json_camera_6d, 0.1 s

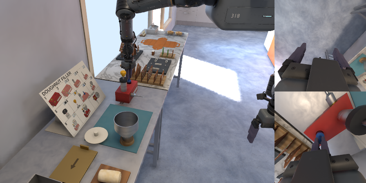R -61 -109 1458, -2 83 55, -74 36 -57, 11. L 473 175 758, 0 84 54, -100 -3 4, 94. Base. Camera 827, 0 -84 -54
{"right": {"position": [-0.061, -0.109, 1.458], "rotation": [0.674, 0.417, -0.609, -0.738, 0.363, -0.568], "gripper": 0.011}, "left": {"position": [0.473, 0.175, 0.758], "rotation": [-0.045, 0.541, -0.840, -0.999, -0.026, 0.037], "gripper": 0.094}, "base": [0.000, 0.000, 0.000]}

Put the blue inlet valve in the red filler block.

{"right": {"position": [-0.061, -0.099, 1.464], "rotation": [0.674, 0.425, -0.604, -0.738, 0.363, -0.568], "gripper": 0.000}, "left": {"position": [0.474, 0.175, 0.758], "rotation": [-0.045, 0.540, -0.840, -0.999, -0.026, 0.037], "gripper": 0.094}, "base": [0.000, 0.000, 0.000]}
